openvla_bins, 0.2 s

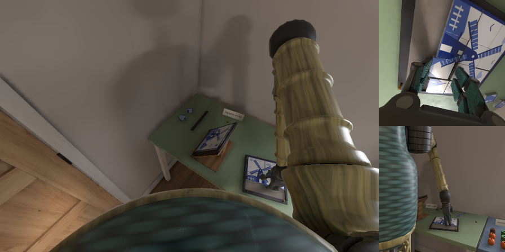R 445 299 846, 18 50 85, 25 -86 45, 56. Camera 883, 0 -64 -77

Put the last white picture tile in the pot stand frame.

129 125 131 128 128 128 128
